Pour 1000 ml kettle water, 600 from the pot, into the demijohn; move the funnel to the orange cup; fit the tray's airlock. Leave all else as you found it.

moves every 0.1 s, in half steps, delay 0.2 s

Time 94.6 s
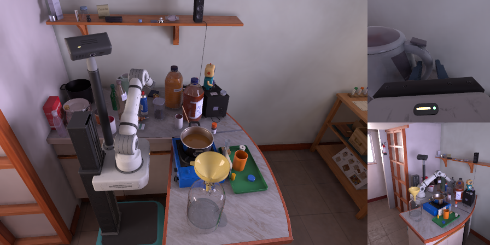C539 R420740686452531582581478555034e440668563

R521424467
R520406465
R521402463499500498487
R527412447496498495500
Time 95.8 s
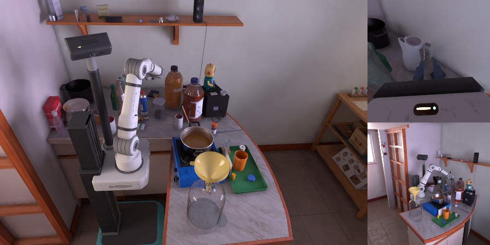C539 R442707644449548571570474567021e446636525

R551484395487488484500
R551484395487486484500
R552484394487486486500
R552484394487486486500
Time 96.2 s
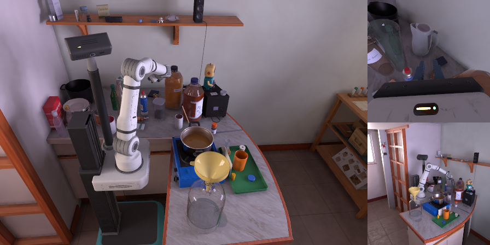C539 R452704623450560563561473575021e445630510

R552484394485486485500
R552484394485486485500
R555486396487488484500
R554488394487488484500
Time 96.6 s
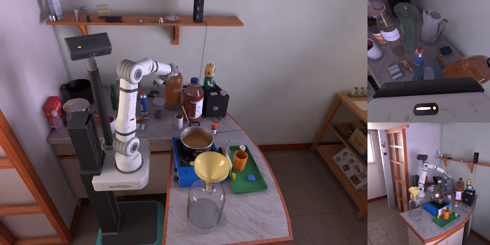C539 R463701602451570552551474582021e443627499

R554492394487486484500
R554498394487486484500
R554502394487486484500
R553504392485486485500
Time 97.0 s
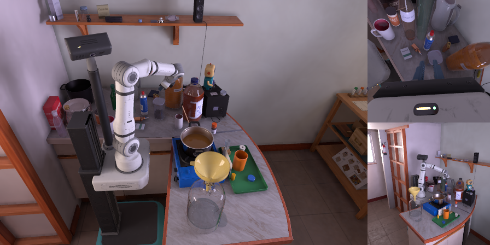C539 R474699580456579542541476588021e439626490

R553510392486486487500
R556516393487486486500
R556520393487486484500
R554522394487488484500
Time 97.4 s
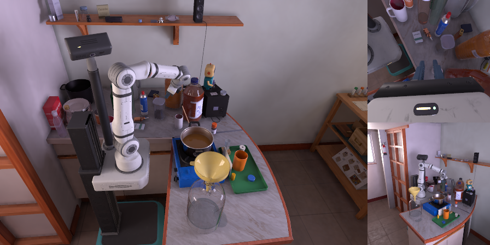C539 R485701558461587531531480593021e437625486

R553526396487488484500
R555528396487486484500
R557530395487486484500
R557530395487486484500
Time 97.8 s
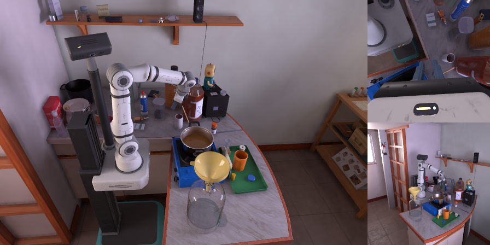C539 R496706537469593521521485597021e435625484

R555530396487488484500
R555528396487488486500
R555528396487486486500
R557528395485486485500
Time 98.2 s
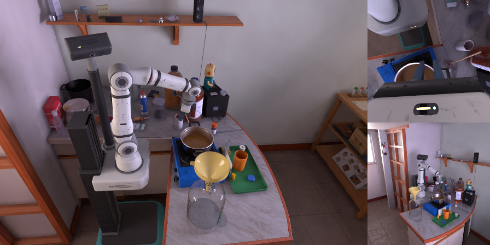C539 R507711515478597511512492599021e437625483

R557528395485486485500
R555528396487488484500
R555528396487488484500
R555526396487488484500
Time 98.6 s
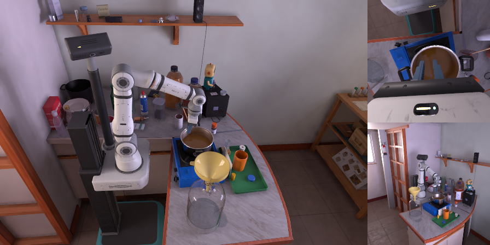C539 R518717494487599500503500600021e440625483

R555526400487486486500
R548524414490488487500
R537518434491492489500
R521510463
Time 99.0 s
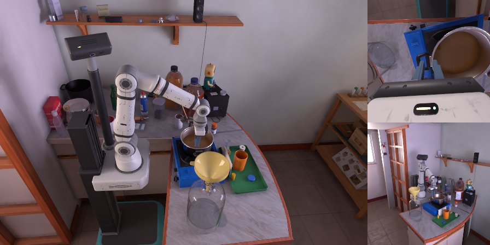C539 R529722474497600492495508600021e446626481

R510504487497496497500
hold
hold
hold
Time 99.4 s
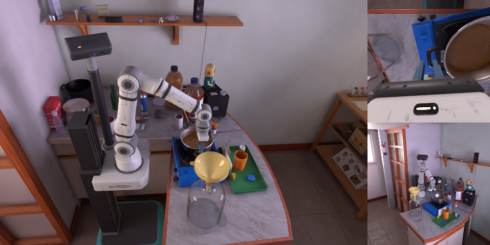C539 R532723470501599489493511599021e447626481

hold
hold
R502520499
R503542497
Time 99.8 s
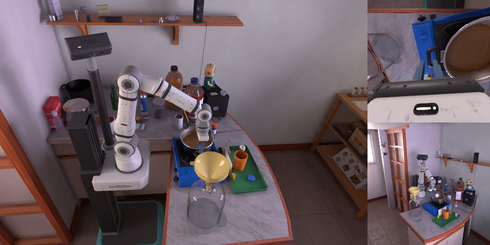C539 R532723470501599489493511599021e447626481

R505550496
R503544497
R500540496
R498538496
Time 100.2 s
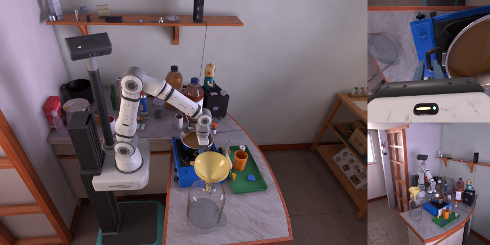C539 R533732469501599489493511599021e452627480

R500538496
R500538496
R500538496
R501534497
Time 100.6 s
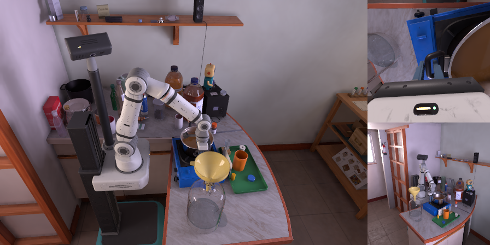C539 R532740468500599489493511599021e457628480

R500528500
R499524503501500502480
hold
R497518508
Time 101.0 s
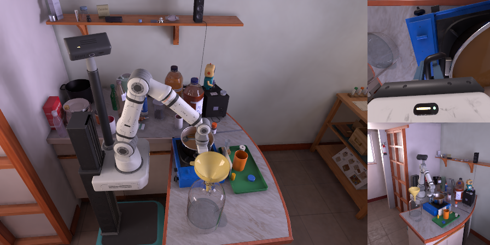C539 R533743467501600491493509599019e459629479

R497518508496500502500
hold
hold
hold
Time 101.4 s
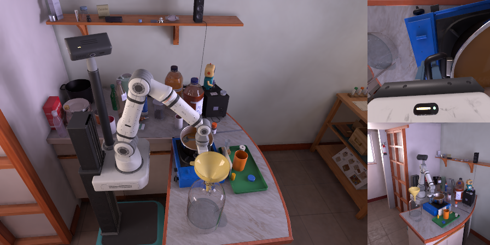C539 R533743467501600490493510599014e459629479

hold
R498508505498500501500
R498504505496500500500
R498498505491500500500
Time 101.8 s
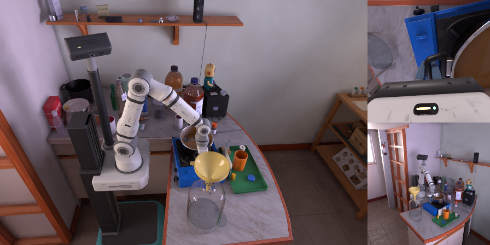C539 R533743467501599490493511599014e459629479

R498494505491500500500
R498494505491500500500
R499494503491500500500
R500496500492500501500
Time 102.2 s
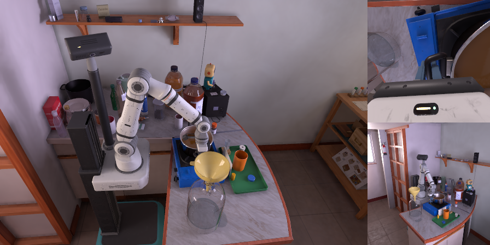C539 R533742468502599483493517598014e457629480

R500498500
R499500498498500501500
R499500498498500501510
R499500498500500500506
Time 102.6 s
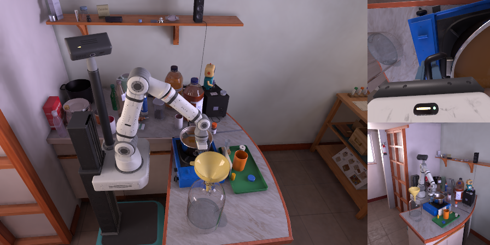C539 R533741468502598480493521598014e457628481

R499500498500500500500
hold
hold
hold
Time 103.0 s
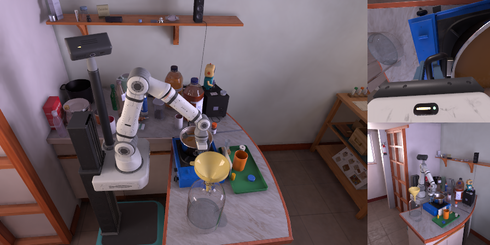C539 R532741468502598479493521598020e457628481

R500504500
R501510497
R501514497
R501514497
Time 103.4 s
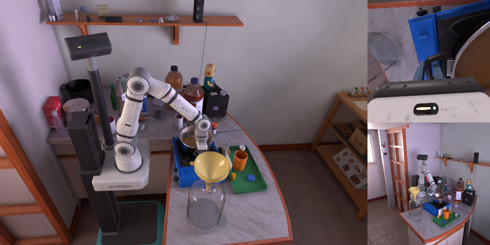C539 R533742468502598479493521598020e457629481

R499512498
R499510498
hold
hold
